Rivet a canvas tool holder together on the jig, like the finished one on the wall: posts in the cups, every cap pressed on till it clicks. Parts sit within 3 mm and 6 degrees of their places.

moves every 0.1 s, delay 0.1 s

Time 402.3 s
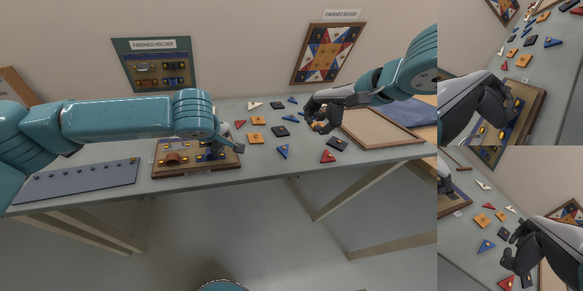C545 R564560327500600500485500599004t518533607i518561608m506544574e630525265 L503582325500600500468500405000t518460606i520449607m507457573e422536289 E491546

L501513500m500500497
L500513499t501494497i501506497
L499516499t502485492i502513492
L499516499t504478486i504520486m500499498
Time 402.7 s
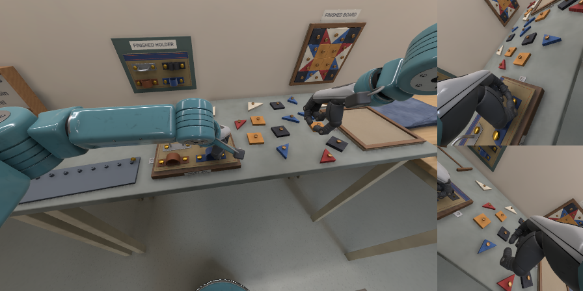C545 R564560327500600500485500599004t518533607i518561608m506544574e630525266 L503585326501600501469501405000t517460605i520449606m507457569e422538290 E491546

Lt504477485i504520485m500500497
hold
Lm500500497
hold
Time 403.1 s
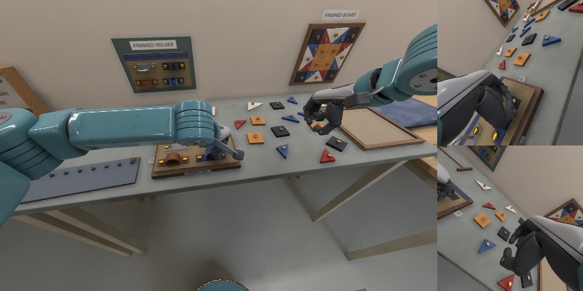C545 R564560327500600500485500599004t518533607i518561608m506544574e630525266 L503585326501600501468502405000t517459604i520449605m507456566e422539290 E491546

Lm500499498
Lm500499498
L498514499
L498506499
L498496499
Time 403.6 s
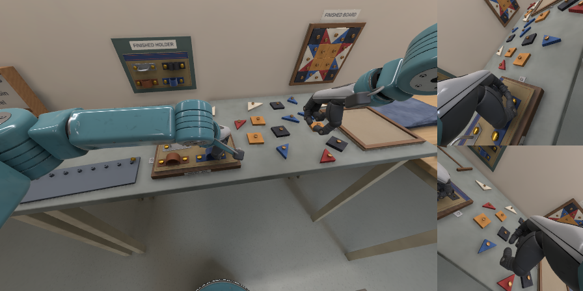C545 R564560327500600500485500599004t518533607i518561608m506544574e630525266 L503585326501600501468502405000t517459604i520449606m507455563e422538290 E491546

L499486500
L498477500i505520484e498484499
L489479500499505499500t503486490i503513490m500500502
L476486501498512498500t502500497i500498497m500500504
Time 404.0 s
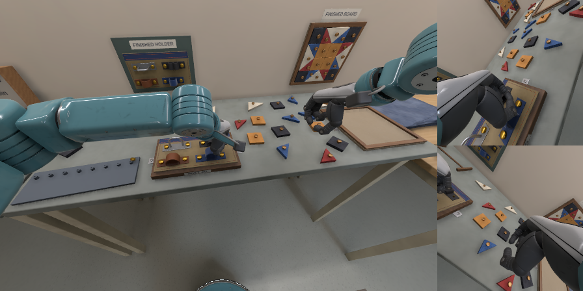C545 R564560327500600500485500599004t518533607i518561608m506544574e630525265 L502579325500600500468500405000t517459606i519450607m507455563e422535289 E491546

L461494502496520498500t501512501i498486500m499501509
L451498502495525497500t501513502i498485501m499501506
L447500502494527496500
L446501503494528496500t500505500m500500502
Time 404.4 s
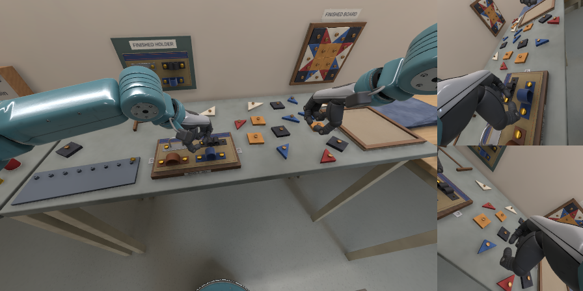C545 R564560327500600500485500599004t518533607i518561608m506544574e630525265 L485576326503600493441497419007t518469606i518437607m506456571e405536282 E491546

L446501503495529497500m500500502
L446500503495529497500m500500502
L447500502495528497500m500500502
L448501502495528496500m500500502e496504496
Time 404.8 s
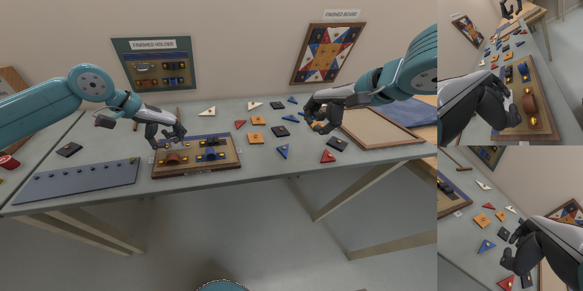C545 R564560327500600500485500599004t518533607i518561608m506544574e630525265 L462576326504599484414496450011t518471606i518434608m506456572e392541272 E491546

L448501502494529496500
L449502502494529497500
L455509501495525498500
L464517501496520499500
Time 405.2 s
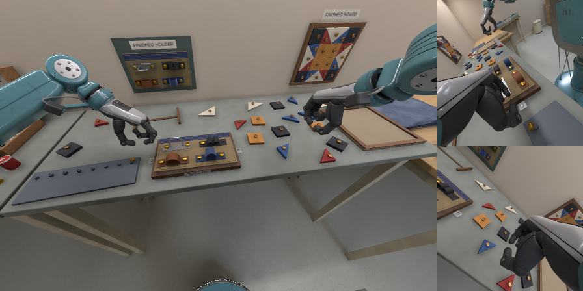C545 R564560327500600500485500599004t518533607i518561608m506544574e630525265 L440577327502597476401499488011t518472606i518434608m506456574e392543273 E491546

L479521500498512500500
L493521500
L500514500
hold
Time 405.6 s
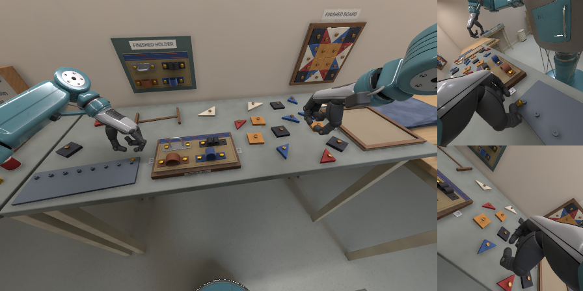C545 R564560327500600500485500599004t518533607i518561608m506544574e630525265 L432585327500596473400501502011t518472606i518434608m506456574e396545275 E491546

hold
hold
hold
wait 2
L500503495
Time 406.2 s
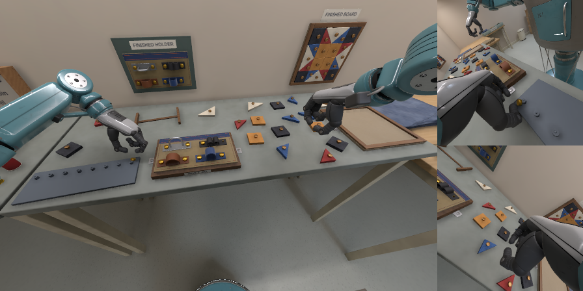C545 R564560327500600500485500599004t518533607i518561608m506544574e630525265 L433585327499596473400500502011t518472606i518434608m506456574e396546275 E491546

L500506491500501500500
L500509492
L500510495
L500510498
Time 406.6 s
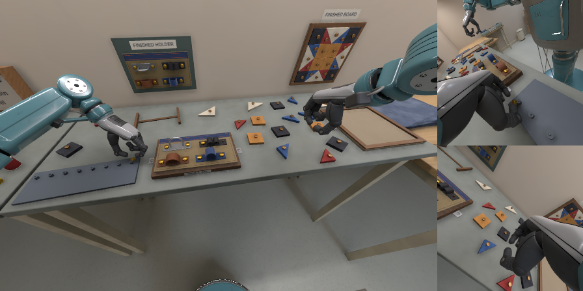C545 R564560327500600500485500599004t518533607i518561608m506544574e630525265 L433588324499596473400500503011t518472606i518434608m506456574e394548273 E491546

L500509499e499500499
hold
hold
L500501500
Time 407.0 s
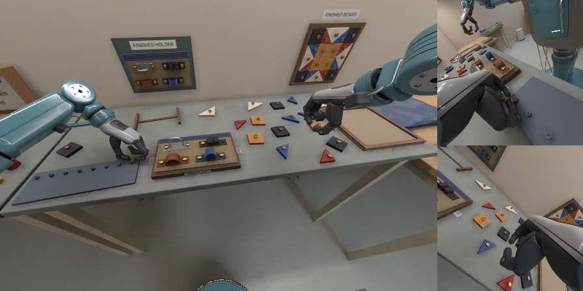C545 R564560327500600500485500599004t518533607i518561608m506544574e630525265 L433591324499596473400500503011t518472606i518434608m506456574e394548273 E491546

Lt500496500i501505500
hold
Li500505500
Lt500498500i500505500
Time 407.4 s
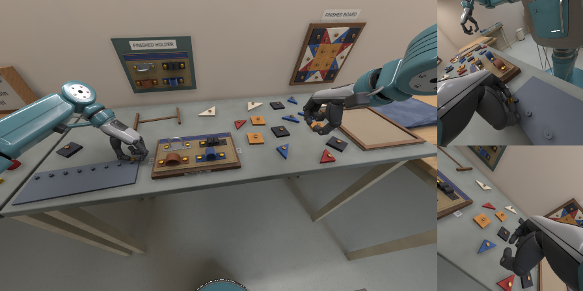C545 R564560327500600500485500599004t518533607i518561608m506544574e630525265 L433591324499596473400500503006t518469606i518438608m506456574e393548273 E491546

Lt500498500i500505500
Li501505500
Lt500501500i500501499
Lt500499499i500502498m500500498
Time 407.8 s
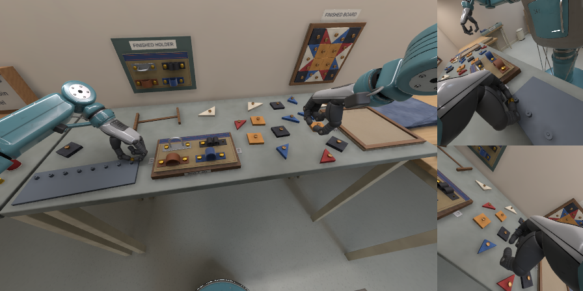C545 R564560327500600500485500599004t518533607i518561608m506544574e630525265 L433591324499596473400500503003t518467606i518442608m506456574e393548273 E491546

Lt501496498i501504497m500500497
L500500500m500500497
Lt500494498i501505498m500500497
Li501506498m500500497
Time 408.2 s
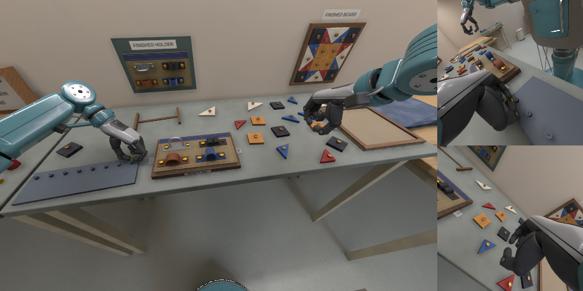C545 R564560327500600500485500599004t518533607i518561608m506544574e630525265 L433591324499596473400500503003t518467606i519442607m506456571e393548273 E491546

Lm500500497
Lm500500497
Lm500500497
L500498501
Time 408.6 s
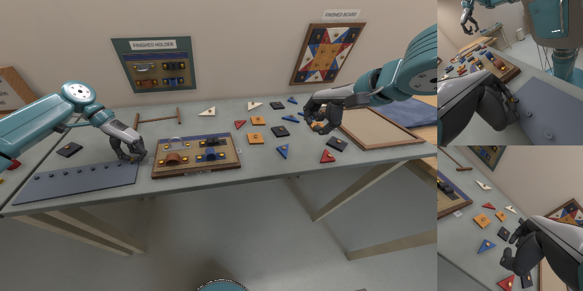C545 R564560327500600500485500599004t518533607i518561608m506544574e630525265 L433591324499596473400500503003t518467607i519442608m506456567e393548273 E491546

L500493501t501494497m500500497
L500490501501500500500
L500490500502500500500
L500493496507500500500m500499498
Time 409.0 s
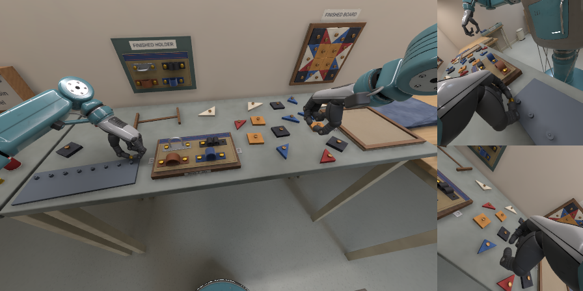C545 R564560327500600500485500599004t518533607i518561608m506544574e630525265 L433588324499597474400500503003t518467607i519442608m506456564e393547273 E491546

L500496491515500499500
L500498486522500499500
L501499483527500499500
L501500483528500498500
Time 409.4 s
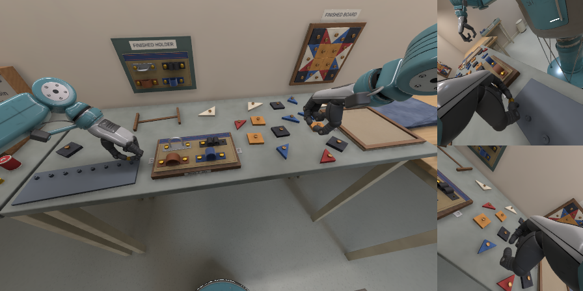C545 R564560327500600500485500599004t518533607i518561608m506544574e630525265 L433587321499600498400499503003t518467607i519442608m506455563e385548264 E491546

L501500483526500498500
L501502486520500499500
L501505491512501499500
L501506497505501499500
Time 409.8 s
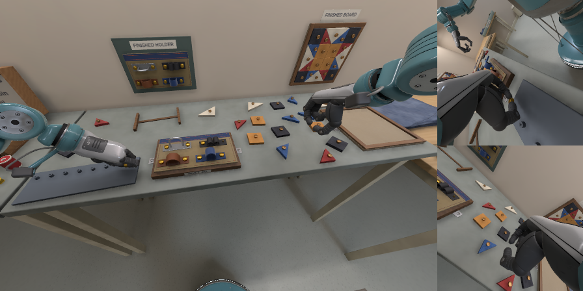C545 R564560327500600500485500599004t518533607i518561608m506544574e630525265 L433587316501595532400500503003t518467607i519442608m506455563e374549245 E491546

L501503499
L500501500500500500500
hold
L500500500
hold
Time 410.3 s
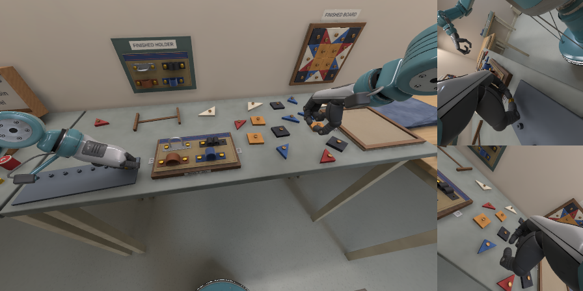C545 R564560327500600500485500599004t518533607i518561608m506544574e630525265 L434588315501594534400500503003t518467607i519442608m506455563e373549243 E491546

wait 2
L500503500
L500506500
L500508500e499499499
L500507500
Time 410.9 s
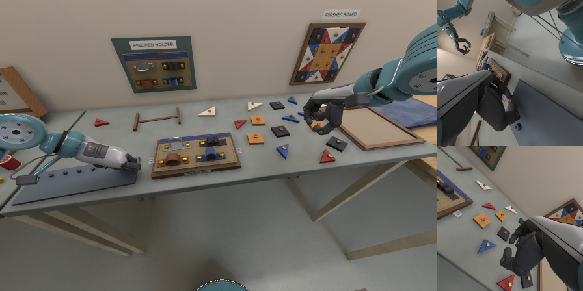C545 R564560327500600500485500599004t518533607i518561608m506544574e630525265 L434590315502594534400500503003t518467607i519442608m506455563e373550242 E491546

hold
L500501500t501495497i500504498
Lt500498499i500501499
Lt500501500i500499500
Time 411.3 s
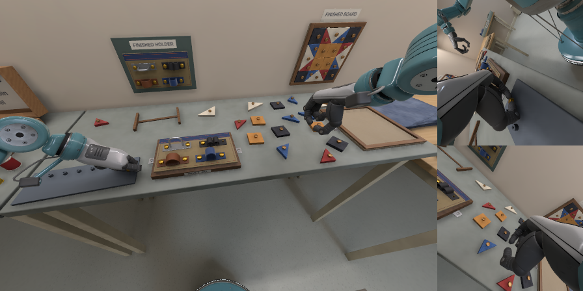C545 R564560327500600500485500599004t518533607i518561608m506544574e630525265 L434591315501594534400500503003t518467607i518442608m506455563e373549242 E491546

Lt500502500
Lt500503500i500498500
Lt500503500i500497500
Lt499505501i499493500m500500502
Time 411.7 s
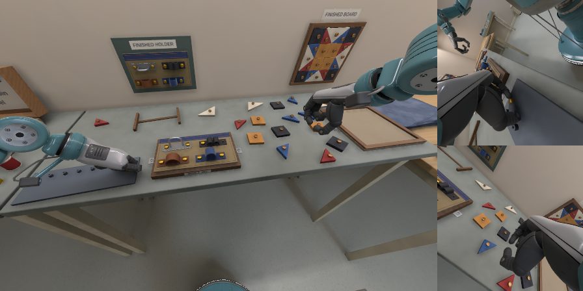C545 R564560327500600500485500599004t518533607i518561608m506544574e630525265 L434591315501594534400500503006t518469607i519440608m506455563e373549242 E491546

Lt499502500m500501506
Li499496500m500502507
Lm500501507
Lm500500506
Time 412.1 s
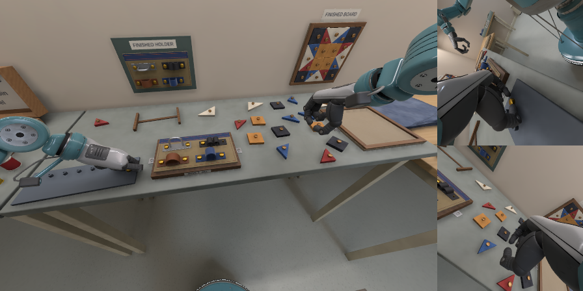C545 R564560327500600500485500599004t518533607i518561608m506544574e630525265 L434591315501594534400500503011t517472607i518434608m506457569e373549242 E491546

hold
hold
L500495500500499500500m500500501
L499491500499497500500m500500501
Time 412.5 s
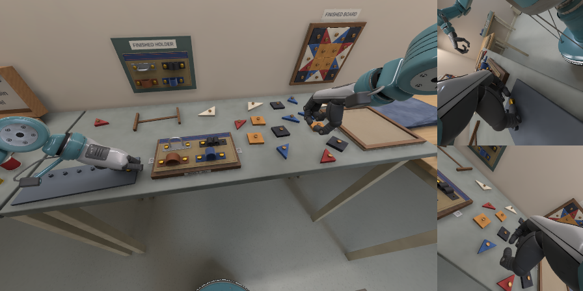C545 R564560327500600500485500599004t518533607i518561608m506544574e630525265 L434591315501594534400500503011t517472607i517434608m506457573e373549242 E491546

L499491501496490499500
L499494501493482497500
L499496501491476496500
L498497501490473495500
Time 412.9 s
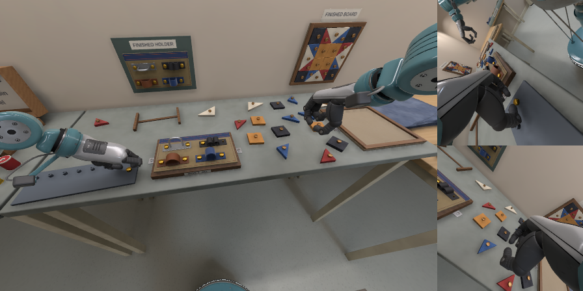C545 R564560327500600500485500599004t518533607i518561608m506544574e630525265 L433588315498596527401502484011t517472607i517434608m506457574e372548242 E491546

L498497502490472495500
L498496502490472495500
L498496502490472495500
L498497501490474496500
